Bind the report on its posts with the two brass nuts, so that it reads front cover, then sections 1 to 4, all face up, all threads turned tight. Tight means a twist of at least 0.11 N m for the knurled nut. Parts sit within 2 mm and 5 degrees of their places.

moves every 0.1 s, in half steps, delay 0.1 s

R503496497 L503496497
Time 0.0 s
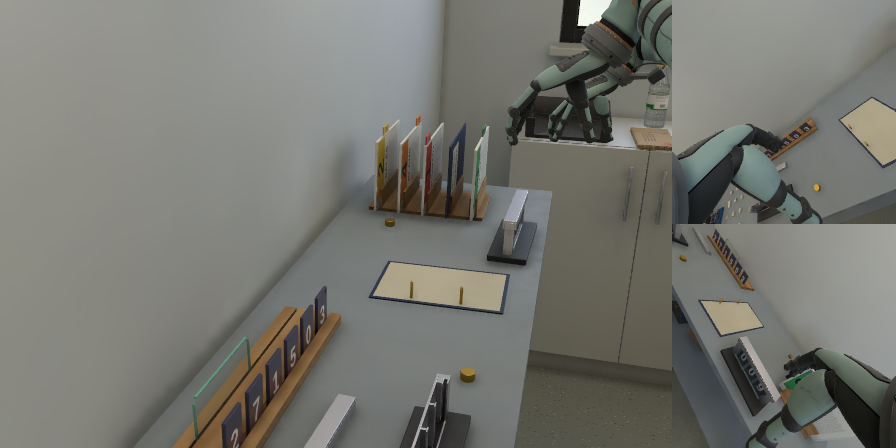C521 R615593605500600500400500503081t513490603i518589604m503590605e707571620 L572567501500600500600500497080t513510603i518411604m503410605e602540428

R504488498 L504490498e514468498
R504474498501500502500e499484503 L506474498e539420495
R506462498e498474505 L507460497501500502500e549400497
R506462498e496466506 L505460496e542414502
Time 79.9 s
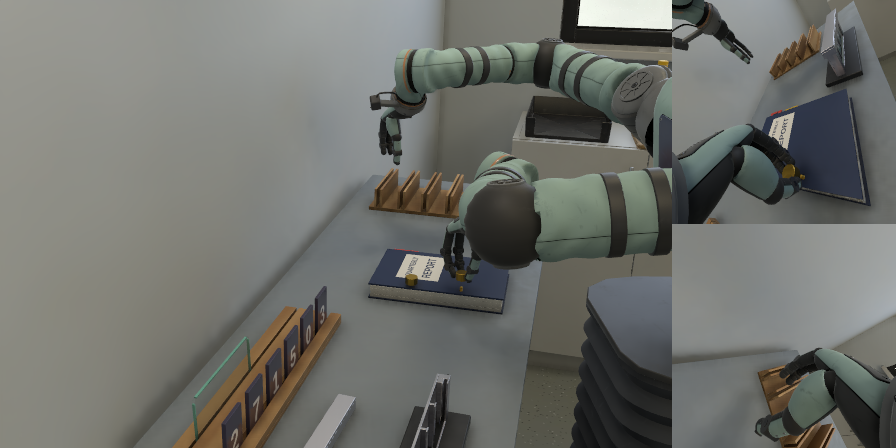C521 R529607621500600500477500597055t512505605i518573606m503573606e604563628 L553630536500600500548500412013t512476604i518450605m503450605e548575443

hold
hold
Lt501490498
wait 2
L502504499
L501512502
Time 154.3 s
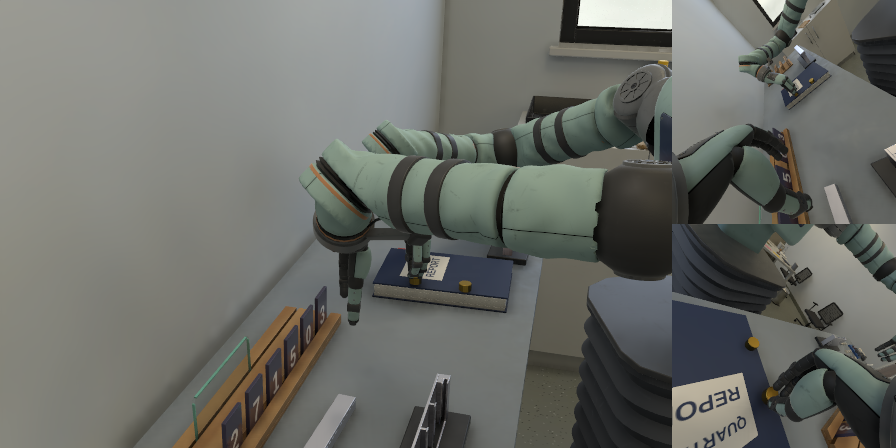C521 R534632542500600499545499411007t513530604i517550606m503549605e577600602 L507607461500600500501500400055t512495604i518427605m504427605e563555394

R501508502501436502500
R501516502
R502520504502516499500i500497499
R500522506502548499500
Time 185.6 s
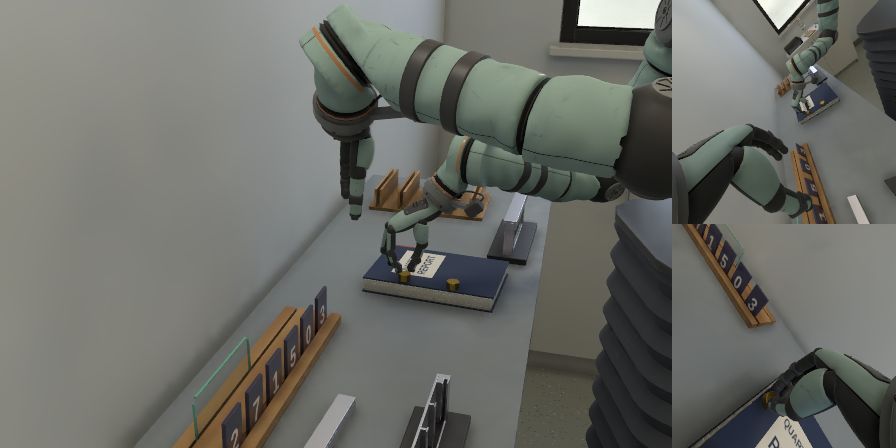C521 R530632544500600501401500484007t512529605i518549606m503549606e616601586 L508575461500600500501500400055t512495604i518427605m504427605e567541401

R503496503497390499500
R502496504497390499500e447436561
R501496502497390499500
R500496500497388499500e431458501
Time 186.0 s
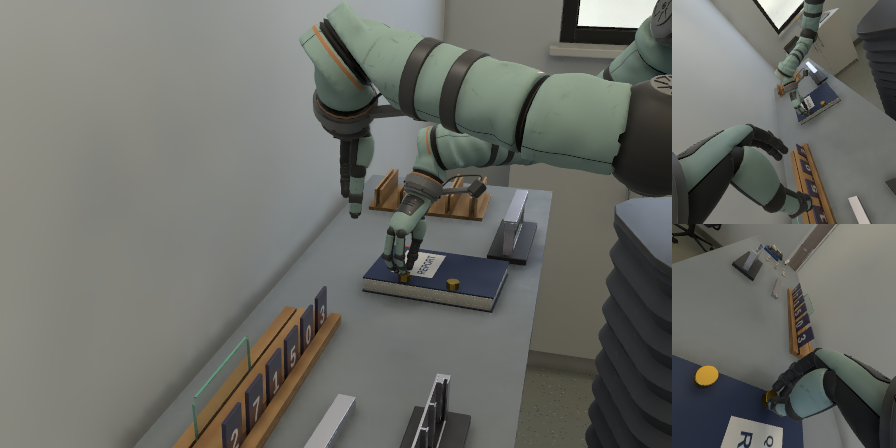C521 R531632545500600501446501416007t512529605i518549606m503549606e605587600 L508574462500600500501500400055t512495604i518427605m504427605e567541401

R500494500497388499500
R502494499498388501500
R503494501500388500500
R503496501499390498500
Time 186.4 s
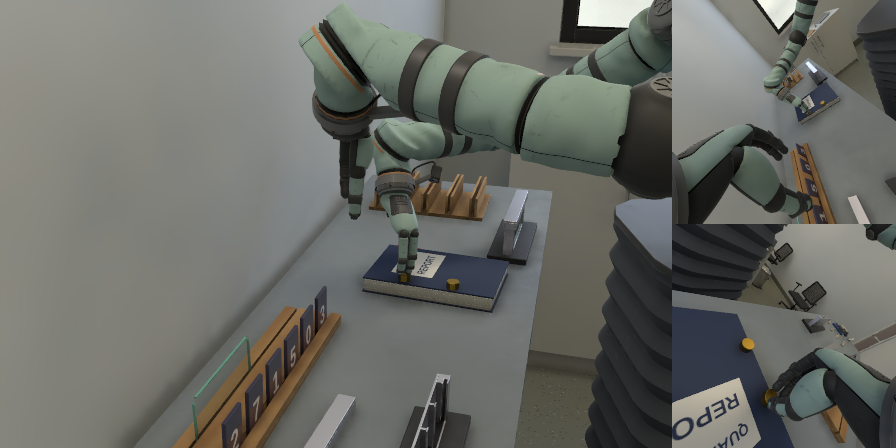C521 R531632545500600500528500404007t512529605i518549606m503549606e588580593 L507575461500600500501500400055t512495604i518427605m504427605e567541401

R502496499500390500500
R502498499500388500500
R502500499502396499500
R502506499503436501500
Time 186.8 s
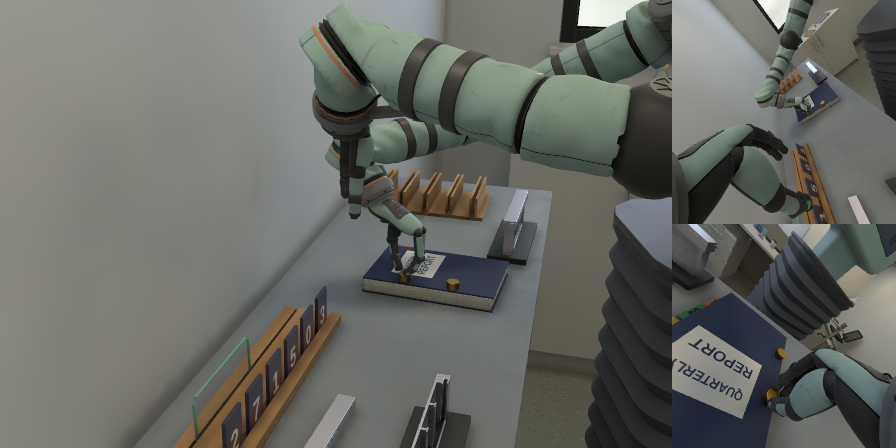C521 R530632545500600499589500455007t512529605i518549606m503549605e574572577 L507575461500600500501500400055t512495604i518427605m504427605e567541401

R503512501502482499500
R503516503502522499500m500501500
R503518503500552500500
R502518504500578500500
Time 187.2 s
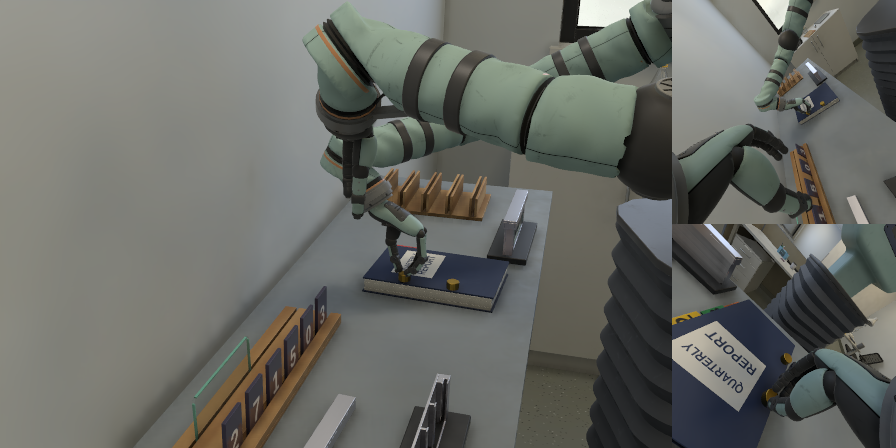C521 R531633545500600499584499446006t513529605i518547604m503548605e575573578 L508574461500600500501500400055t512495604i518427605m504427605e567541401

R500518504500596500500i500503501
R502518504501600502500
R502518504503602501500i500504501e576546557
R502518504500602500500i501505502
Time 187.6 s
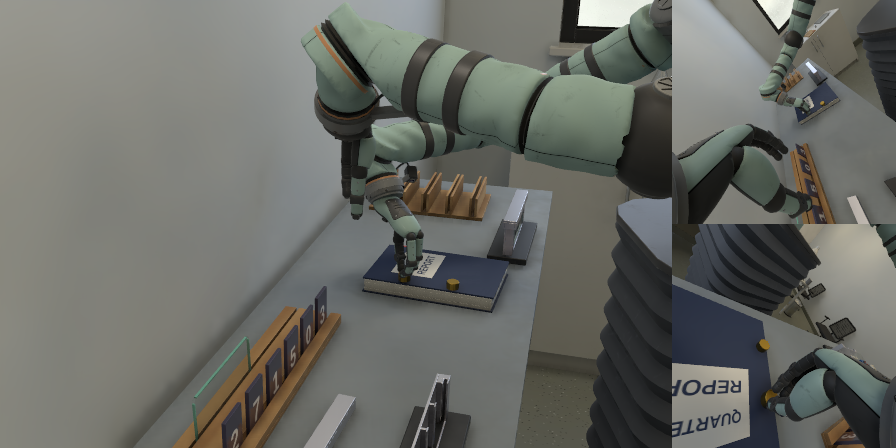C521 R530633544500600500525500403006t513529605i517546604m503549605e588580592 L508575461500600500501500400055t512495604i518427605m504427605e566541401

R502518504500602500500i501506502
R503518501500602500500t500501499
R504518500500602500500t501502499i500507503e572538516
R504516500500602500500i500508503e568544496
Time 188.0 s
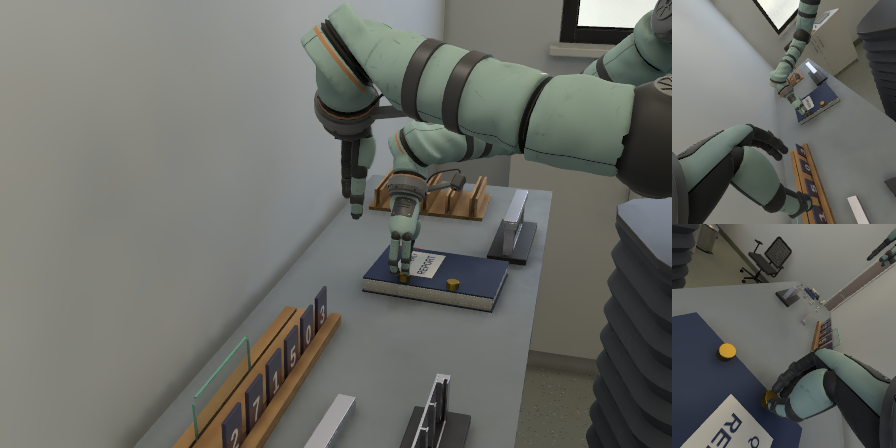C521 R530633544500600500450500414006t512528604i518545604m503549605e604587600 L508574461500600500501500400055t512495604i518427605m504427605e566541401

R504516500498602501500i500509504e563552474
R504518500498602501500i501510504e556562448
R506518500500602500500i501511504e549566421
R506518500499604498500t502503500i501513503
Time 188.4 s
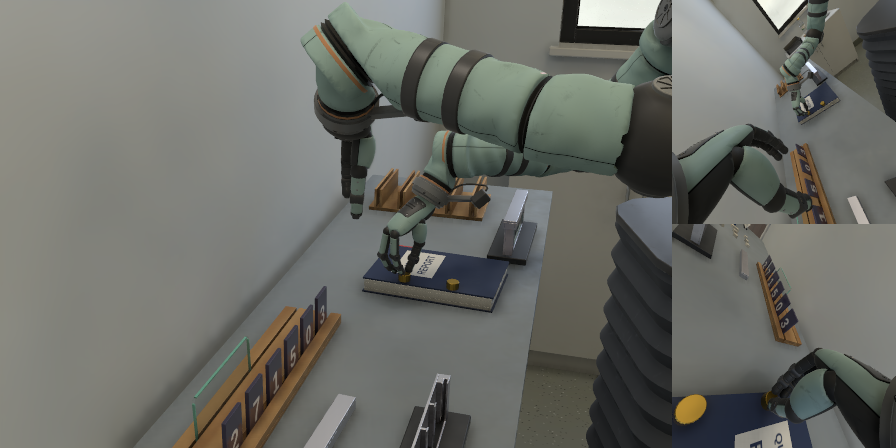C521 R530633545499600499404499474005t512529604i517545605m503549605e615599590 L508574461500600500501500400055t512495604i518427605m504427605e566541401

R504516500499596498500
R502506499501560497500i502513503
R502494499t500501500i502513503
R501492502t499499500
